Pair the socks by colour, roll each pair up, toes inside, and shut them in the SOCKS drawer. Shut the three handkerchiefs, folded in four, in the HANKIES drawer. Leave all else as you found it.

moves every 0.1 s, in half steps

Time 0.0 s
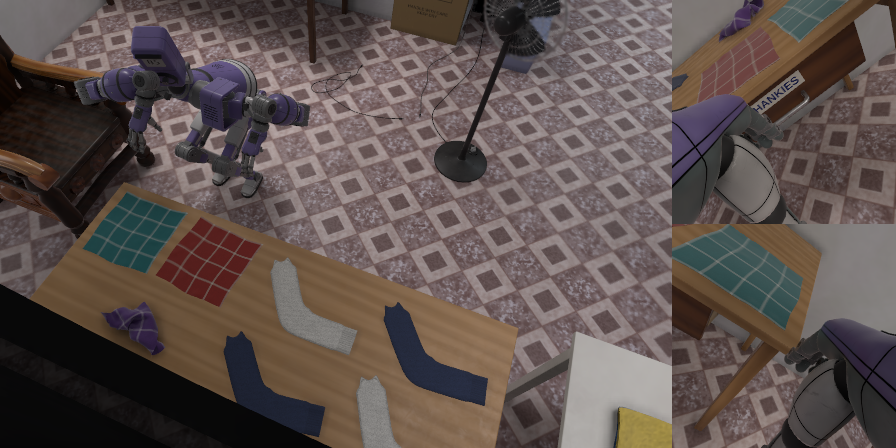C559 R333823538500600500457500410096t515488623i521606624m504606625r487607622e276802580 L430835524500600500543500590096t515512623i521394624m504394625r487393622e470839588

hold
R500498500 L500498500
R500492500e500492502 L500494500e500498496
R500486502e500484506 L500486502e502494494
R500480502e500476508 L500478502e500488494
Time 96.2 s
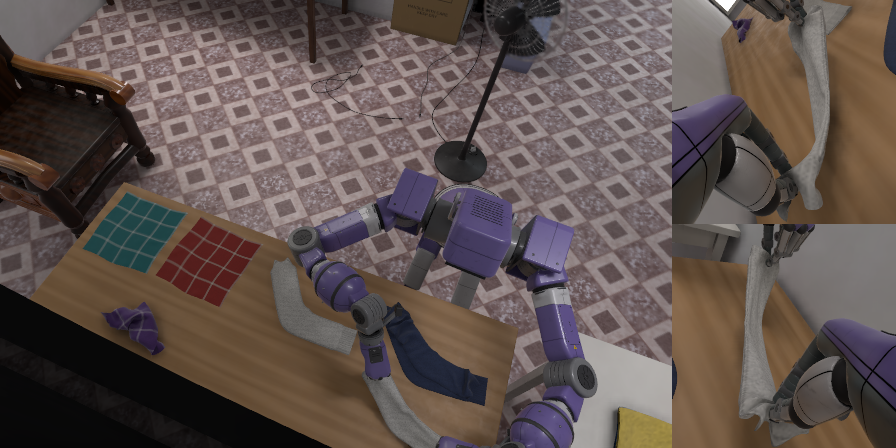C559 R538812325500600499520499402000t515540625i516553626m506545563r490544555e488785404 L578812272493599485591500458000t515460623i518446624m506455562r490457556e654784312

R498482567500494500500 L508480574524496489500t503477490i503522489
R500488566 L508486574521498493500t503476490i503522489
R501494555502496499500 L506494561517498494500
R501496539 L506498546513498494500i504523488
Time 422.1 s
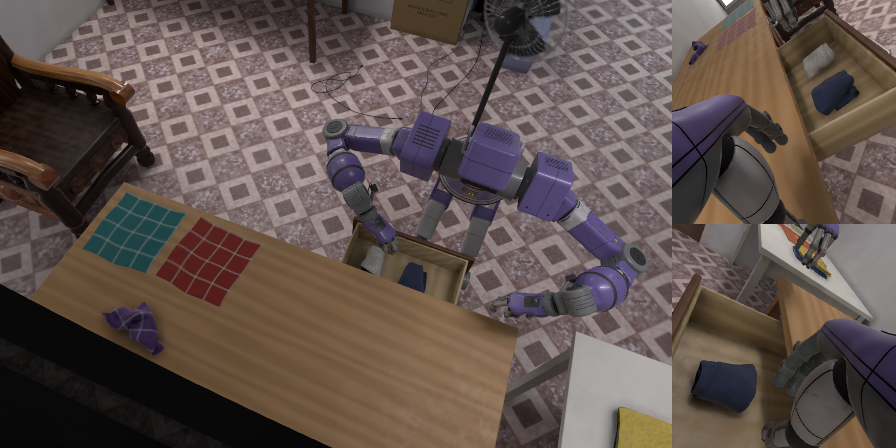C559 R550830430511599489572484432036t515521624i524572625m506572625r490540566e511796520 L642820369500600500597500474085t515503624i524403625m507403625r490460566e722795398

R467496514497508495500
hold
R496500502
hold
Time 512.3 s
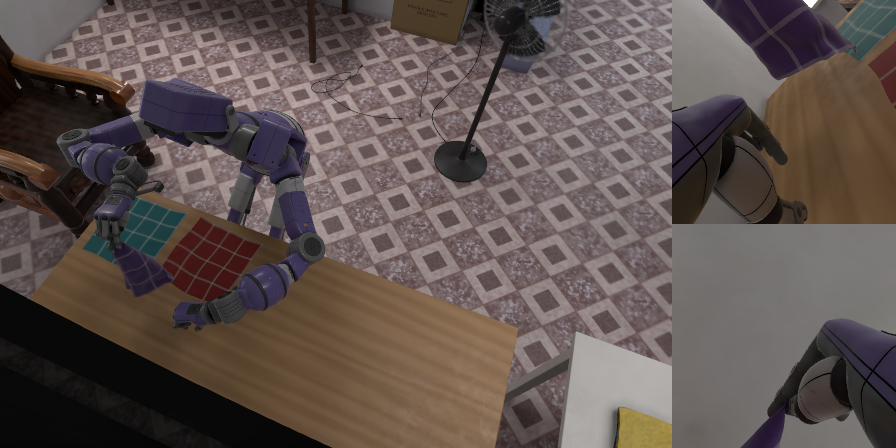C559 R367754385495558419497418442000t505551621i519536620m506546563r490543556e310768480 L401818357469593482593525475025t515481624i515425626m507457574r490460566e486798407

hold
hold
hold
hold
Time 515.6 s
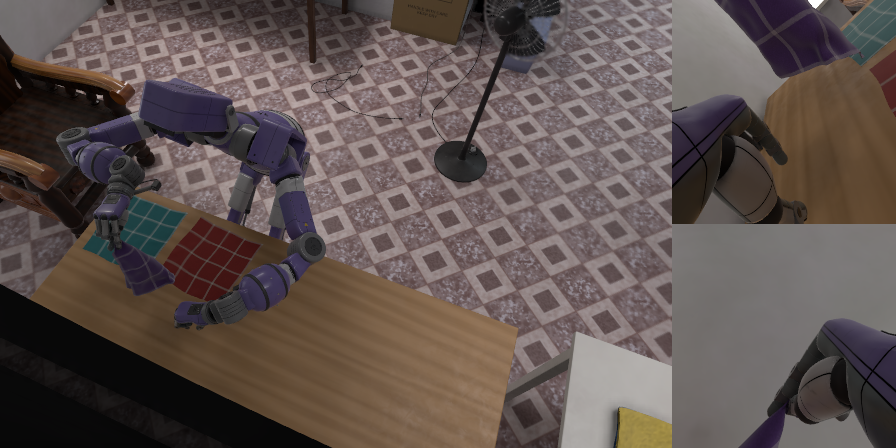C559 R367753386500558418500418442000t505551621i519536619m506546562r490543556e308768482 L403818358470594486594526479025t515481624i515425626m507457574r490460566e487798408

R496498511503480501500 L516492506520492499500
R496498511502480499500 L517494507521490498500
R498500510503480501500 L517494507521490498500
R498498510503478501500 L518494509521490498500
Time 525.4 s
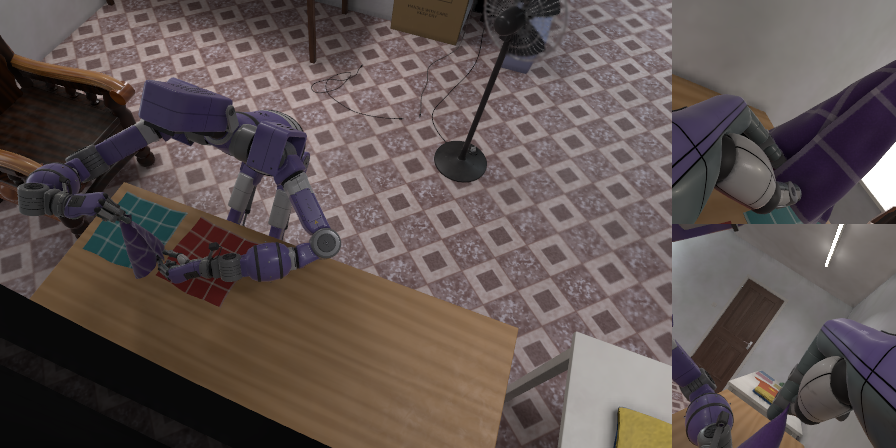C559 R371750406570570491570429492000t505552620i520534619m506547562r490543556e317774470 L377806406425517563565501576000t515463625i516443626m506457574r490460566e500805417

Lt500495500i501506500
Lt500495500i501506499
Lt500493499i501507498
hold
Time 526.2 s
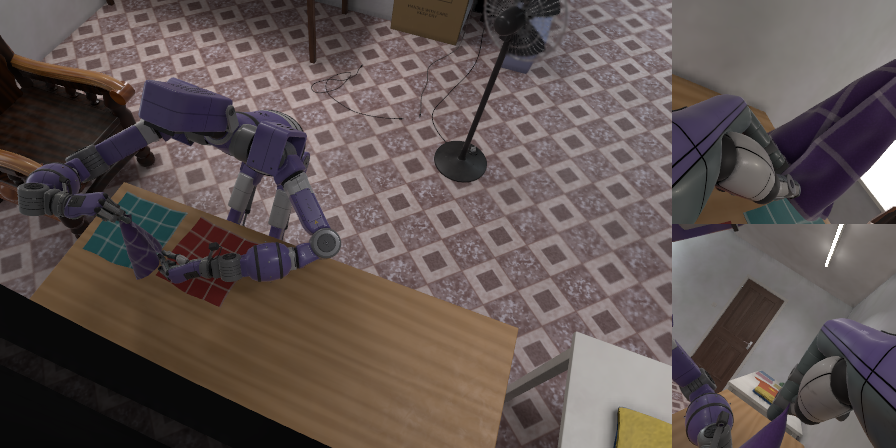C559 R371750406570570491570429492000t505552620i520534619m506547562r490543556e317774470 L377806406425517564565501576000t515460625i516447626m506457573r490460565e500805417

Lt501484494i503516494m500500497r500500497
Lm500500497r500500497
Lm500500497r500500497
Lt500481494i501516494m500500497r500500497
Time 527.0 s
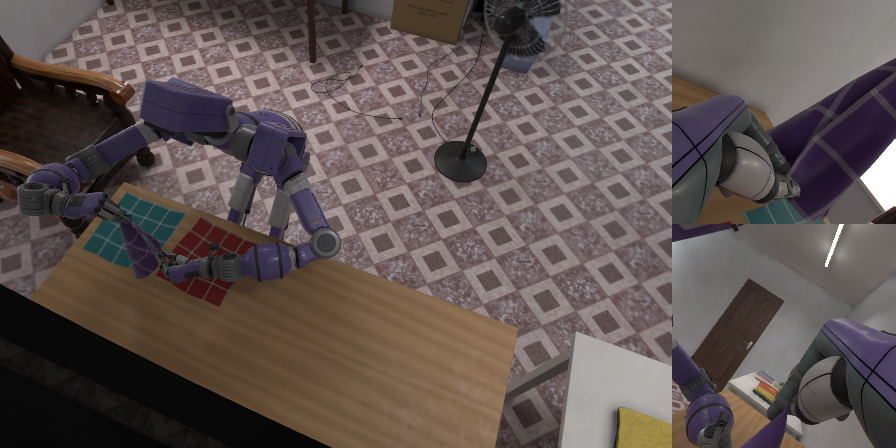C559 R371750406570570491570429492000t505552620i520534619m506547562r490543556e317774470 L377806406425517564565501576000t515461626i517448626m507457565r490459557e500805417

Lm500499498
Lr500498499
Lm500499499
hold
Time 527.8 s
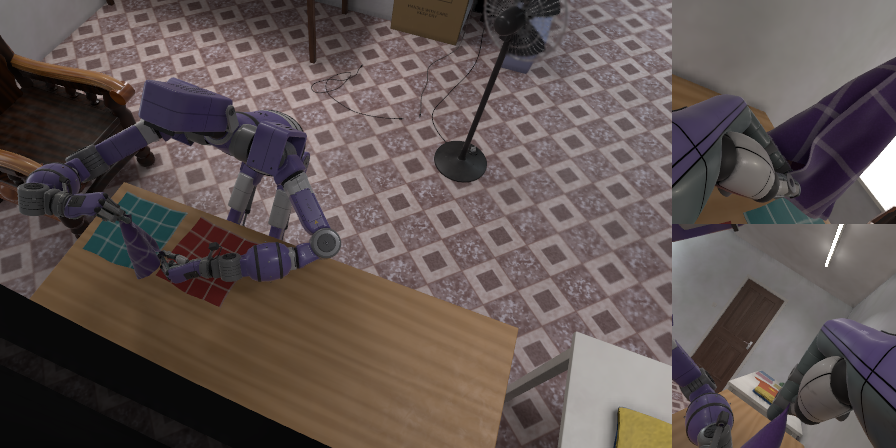C559 R371750406570570491570429492000t505552620i520534619m506547562r490543556e317774470 L377806406425517563565501576000t516460626i516448626m507455563r490456556e500805417

hold
hold
hold
hold
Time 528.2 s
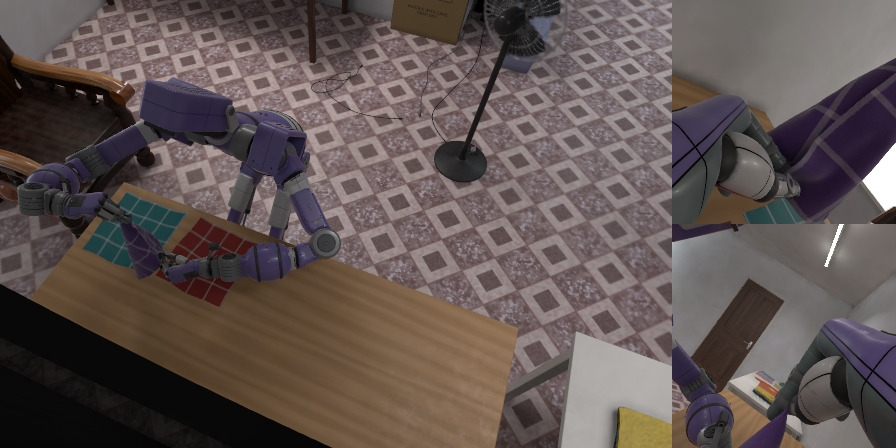C559 R371750406570570491570429492000t505552620i520534619m506547562r490543556e317774470 L377806406425517564565501576000t515460626i517449625m507455563r490456556e500805417

hold
hold
hold
hold
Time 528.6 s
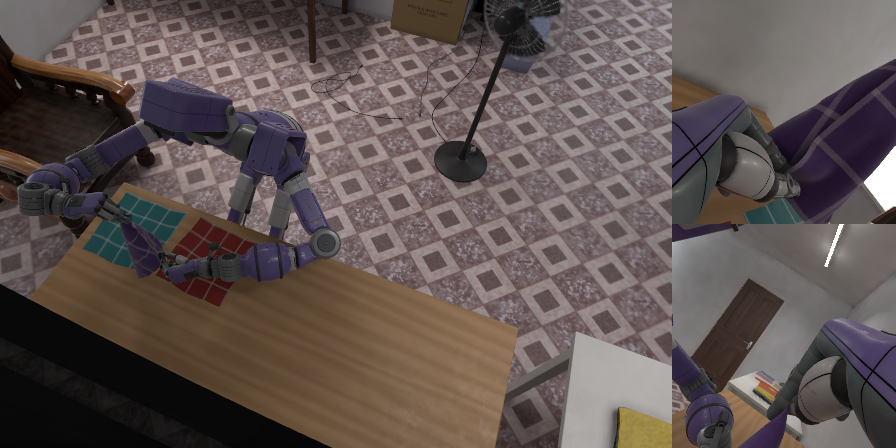C559 R371750406570570491570429492000t505552620i520534619m506547562r490543556e317774470 L377806406425517564565501576000t515460626i517449625m507455563r490456556e500805417

hold
hold
hold
hold
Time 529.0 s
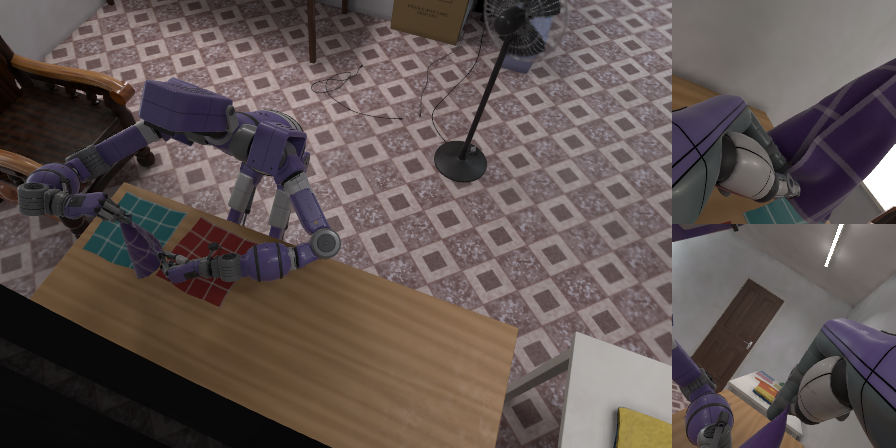C559 R371750406570570491570429492000t505552620i520534619m506547562r490543556e317774470 L377806406425517564565501576000t515460626i517449625m507455563r490456556e500805417

hold
hold
hold
hold
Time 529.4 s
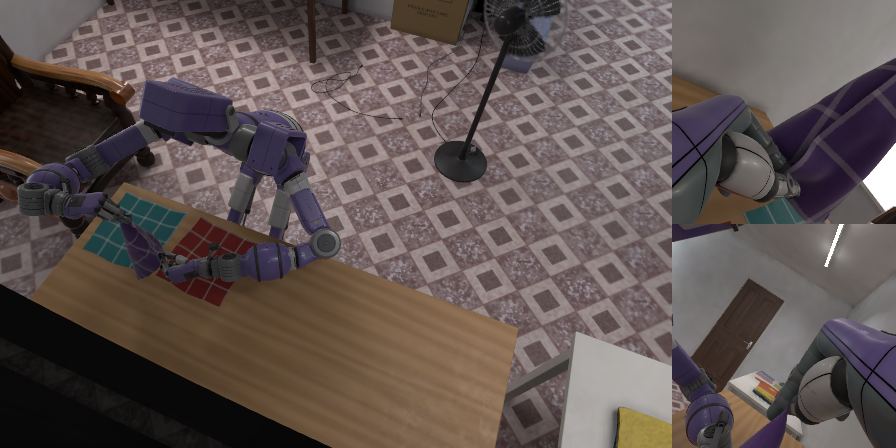C559 R371750406570570491570429492000t505552620i520534619m506547562r490543556e317774470 L377806406425517564565501576000t515460626i517449625m507455563r490456556e500805417

R495500503 L507498496498498496500
R488500508500502500500 L515494495496498493500
R481500516502506499500 L523488493493498490500
R476500519502506499500 L529484490489498487500
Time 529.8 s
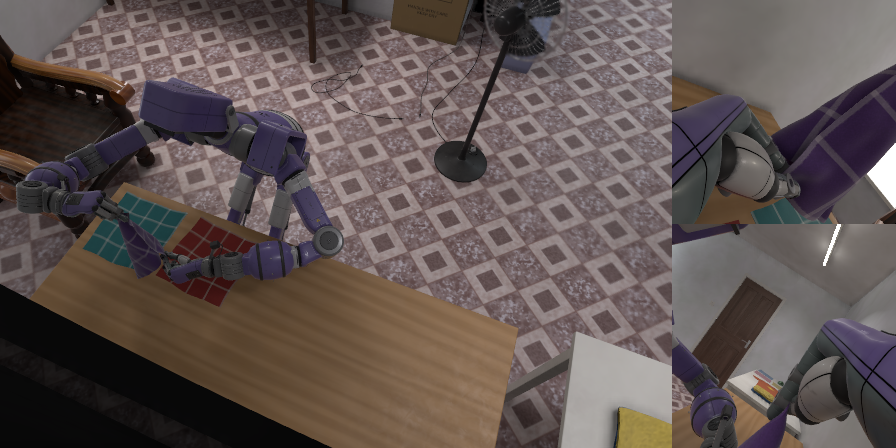C559 R369750408570570490570429490000t505552620i520534619m506547562r490543556e315775472 L380805405425523562564500577000t515460626i517449625m507455563r490456556e503800416

R472500520500506500500 L534478488488496484500
R473500522500508500500 L537476489487496482500
R473504522499508498500 L535472490487496482500
R473508522499508498500 L535468490487496482500
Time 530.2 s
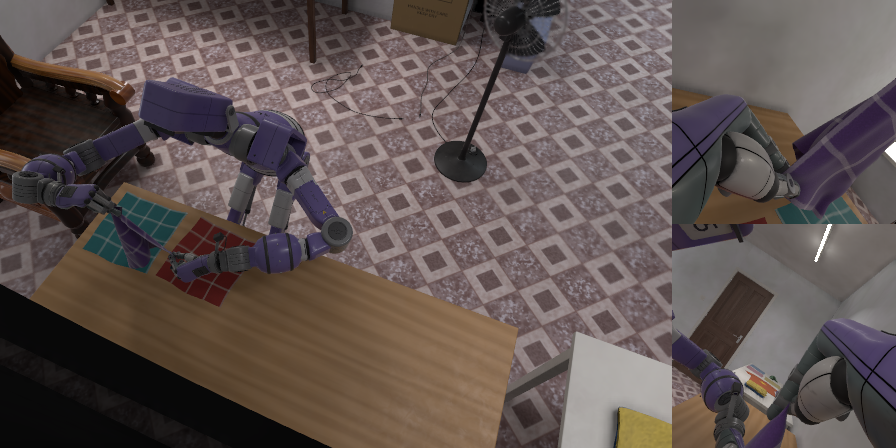C559 R363751412570570486569429486000t505552620i520534619m506547562r490543556e310777478 L388800403427538557561500579000t515460626i517449625m507455563r490456556e509789417

R473512522501508497500 L535464490487496482500
R475516521501508497500 L534462492487496482500
R477518520499506498500 L530462492487498482500
R478520519500506500500 L528460493487498482500
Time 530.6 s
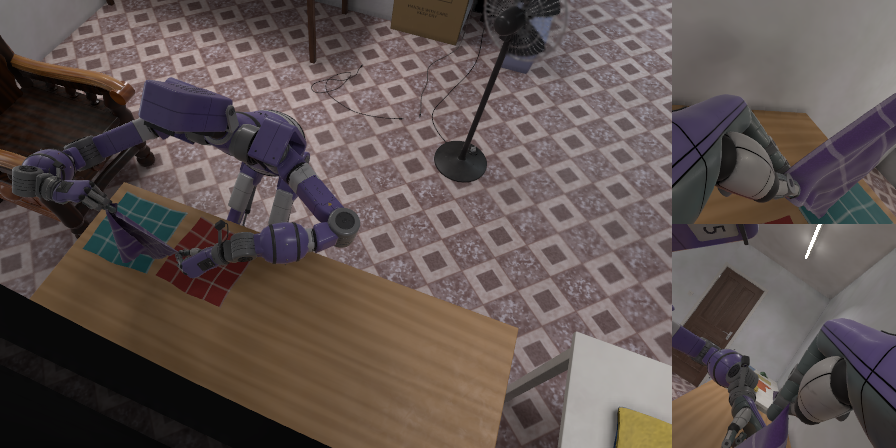C559 R358754417570569481566427482000t505552620i520534619m506547562r490543556e307782486 L395793400431553550559500581000t515460626i517449625m507455563r490456556e514782418

R481520516500508500500 L524458495487496482500
R481522516499508498500 L524454495489496481500
R486524516499506498500 L521454497489498481500
R489526514500508500500 L517454498487498482500
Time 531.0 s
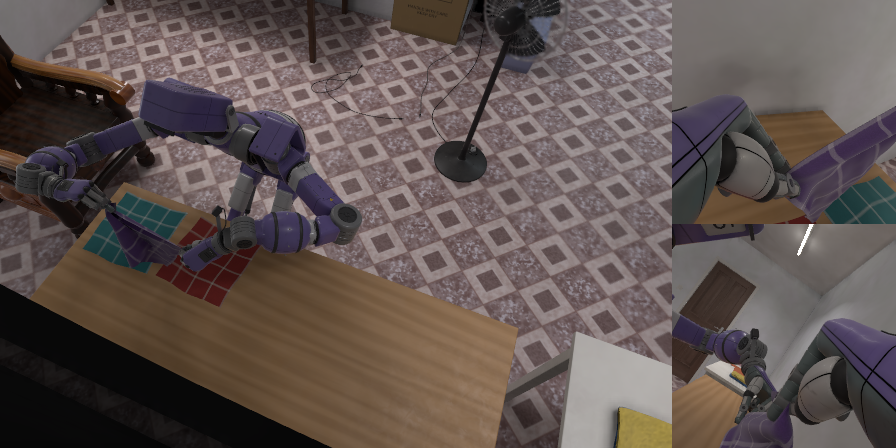C559 R354759420570568477564427479000t505552620i520535619m506547562r490543556e304786494 L401783399438566542556500583000t515460626i517449625m507455563r490456556e514776418

R491528513500508500500 L514452497487496482500e488472488
R493528512499508498500 L513452500489496481500e485466487
R494524510499506498500 L511456499489498483500
R495522507500506500500 L506460499491498487500
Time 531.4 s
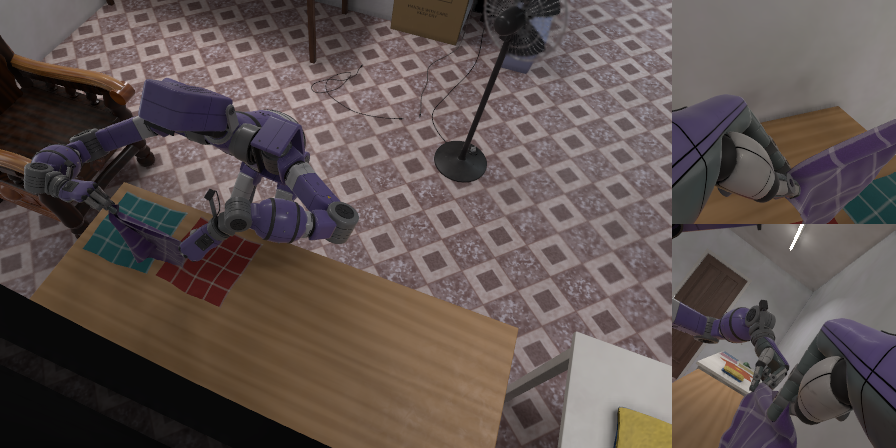C559 R353765423569567473562426475000t505552620i520535619m506547562r490543556e303789501 L404774399447578534554500584000t515460626i517449625m507455563r490456556e510770415

R495520504 L504468500493498490500
R496514506500504500500 L504476500494498492500
R497506504 L504486498
R496502502 L504496498499500498500
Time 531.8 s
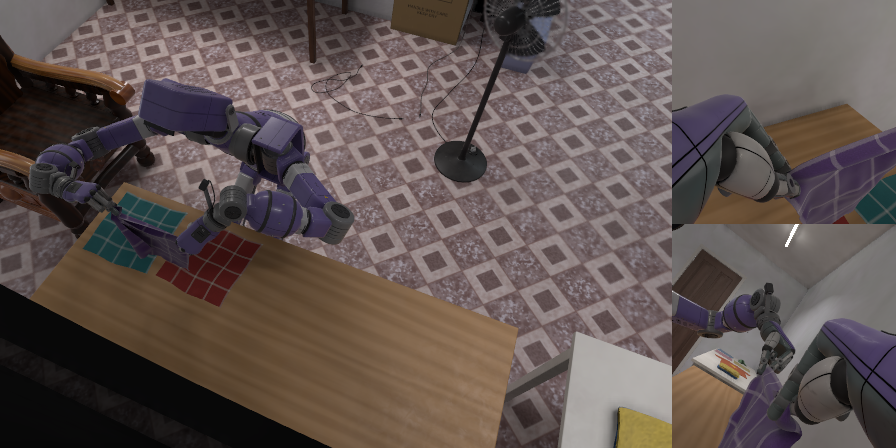C559 R353768424569567471561425474000t505552620i519535619m506547562r490543556e302791504 L404769399451582530553500585000t515460626i517449625m507455563r490456556e507767413

hold
R496500500 L501500497
hold
hold
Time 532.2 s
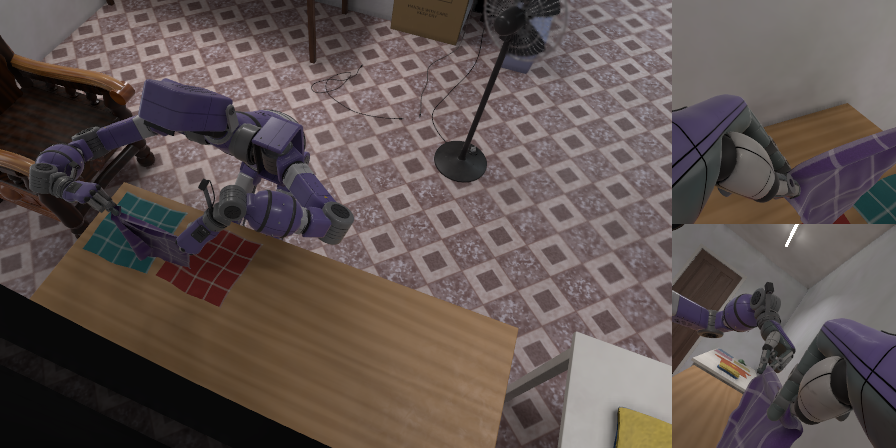C559 R353769424569567471561425474000t505552620i520535619m506547562r490543556e302791504 L404769399452582530553500585000t515460626i517449625m507455563r490456556e507767413

hold
hold
hold
hold
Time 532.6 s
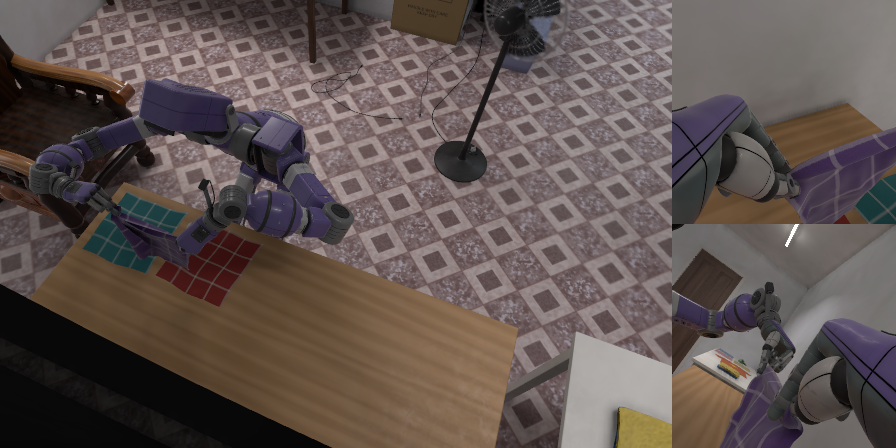C559 R353769424569567471561426474000t505552620i520535619m506547562r490543556e302791504 L404769399452582530553500585000t515460626i517449625m507455563r490456556e507767413

hold
hold
hold
hold
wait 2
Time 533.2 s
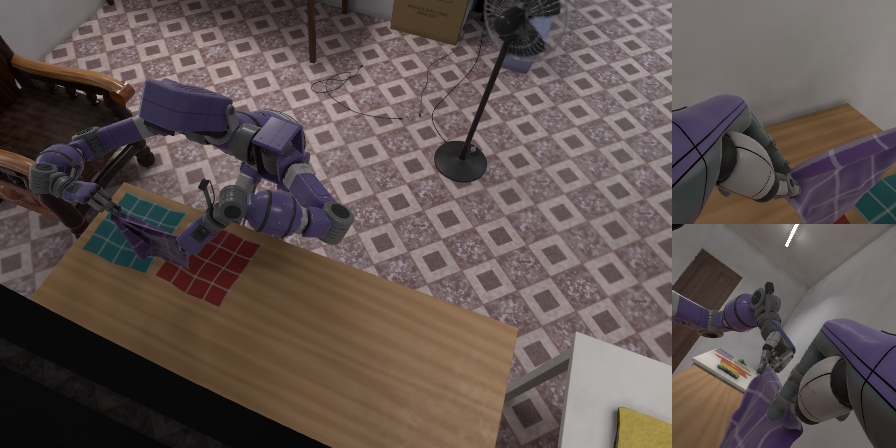C559 R353769424569567471561426474000t505552620i520535619m506547562r490543556e302791504 L404769399452582530553500585000t515460626i517449625m507455563r490456556e507767413

R499500498503502505500e495482503
R501498497505506511500e494478505 L499500498
R502498499506506513500 L498498501
R502498499503506512500 L496498502
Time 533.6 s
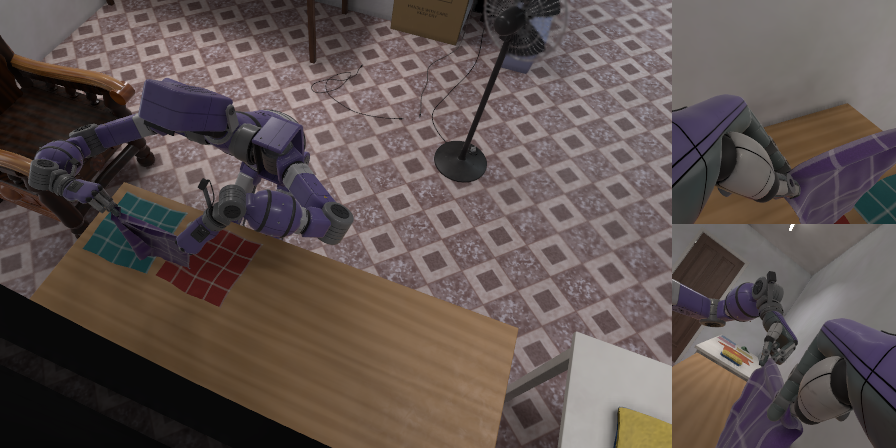C559 R354769423563572471565431469000t505552620i520535619m506547562r490543556e302788505 L404768399452582530553500585000t515460626i517449625m507455563r490456556e506767413

R503498496503508512500 L496500500
R503498496505506511500 L496500500
R502498499504504507500
hold
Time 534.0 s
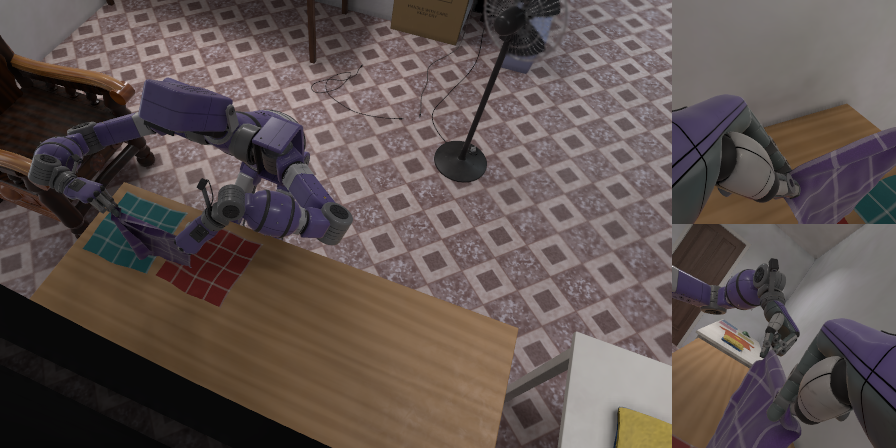C559 R354768423557577471568436465000t505552620i520534619m506547562r490543556e301785505 L403768399451582530553500585000t515460626i517449625m507455563r490456556e506766412

hold
hold
hold
hold
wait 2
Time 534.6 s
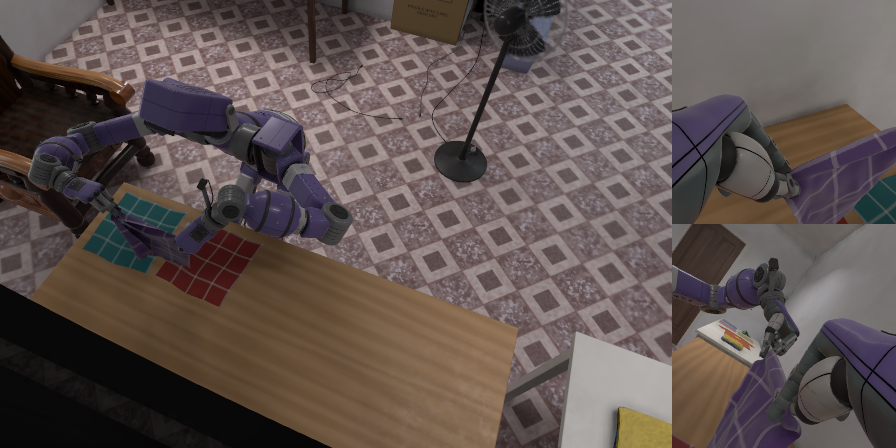C559 R354768423557577471568436465000t505552620i520534619m506547562r490543556e301785505 L403768399451582530553500585000t515460626i517449625m507455563r490456556e506767412

B499502500
B498506500
B496510501
B495513501
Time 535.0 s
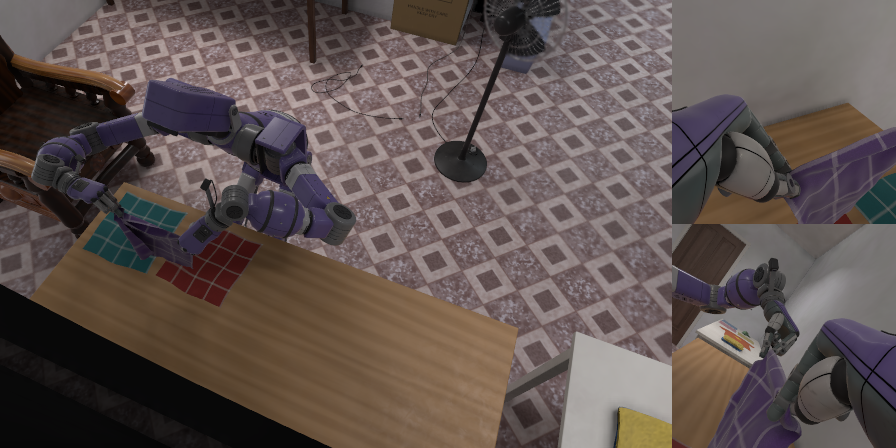C559 R357768422557577471568436465000t505552620i520534619m506547562r490543556e303785504 L407768399451582530553500585000t515460626i517449625m507455563r490456556e508767412

B493516501
B492519501
B491522501
B490526501
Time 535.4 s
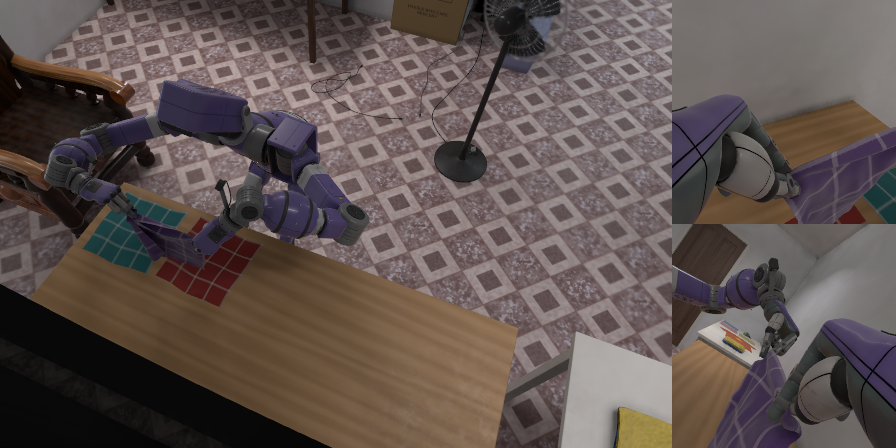C559 R367768422557577471568436465000t505552620i520534619m506547562r490543556e312785503 L416768399451582530552500585000t515460626i517449625m507455563r490456556e517767412

B488528502
B487530502
B487532502
B486534502
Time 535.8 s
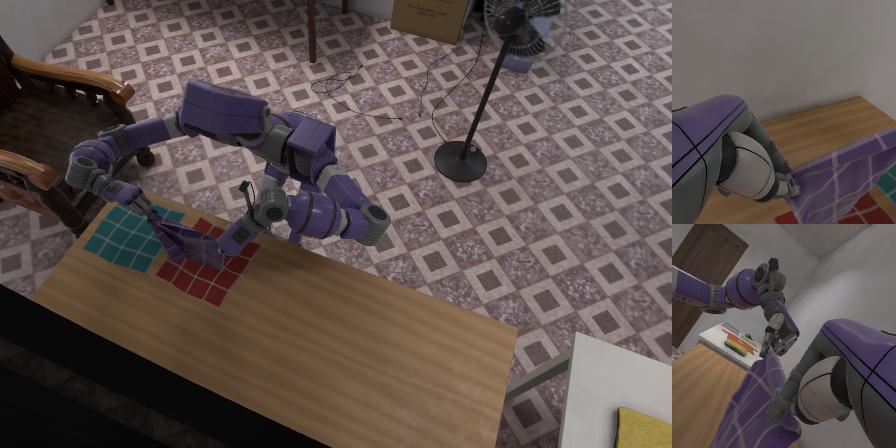C559 R382768420557577471568436466000t505552620i520534619m506547562r490543556e327785502 L432768398451582529552500585000t515460626i517449625m507455563r490456556e532767412

B486535502
B485537502
B485538502
B484538502
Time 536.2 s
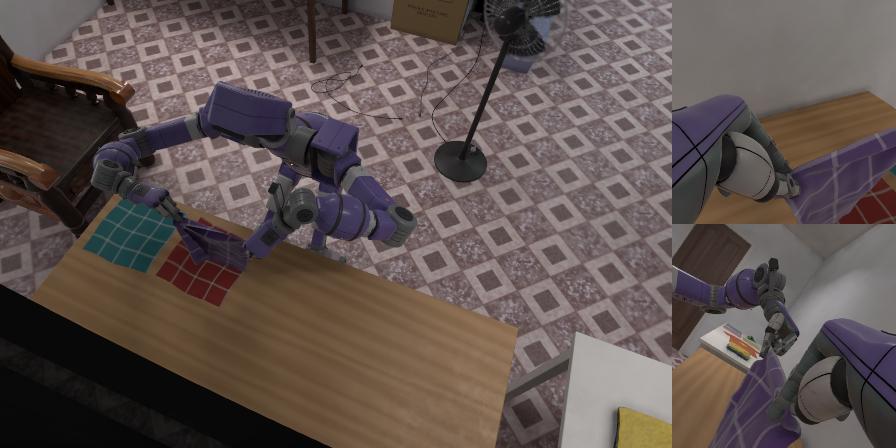C559 R401768419558577472569436466000t505552620i520534619m506547562r490543556e344785500 L451768396451582529551500586000t515460626i517449625m507455563r490456556e550767411

B484538502
B484539502
B485538502
B485537502
